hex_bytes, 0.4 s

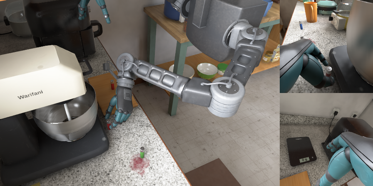R -175 366 820, -4 99 -16, -94 1 33, 96, tips 15 -12 123, 21 106 124, 4 106 125, -13 107 122. L -110 626 524, -52 82 -24, -43 -1 90, 19, tips 15 -23 124, 15 -71 125, 6 -44 74, -10 -41 66. Camera 669, 0 68 73, 100 0 0

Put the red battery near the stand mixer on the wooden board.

80180080080080080000080080080080080080080080080080080080080580381B800800800D708037C67F980183D801800800800800800800
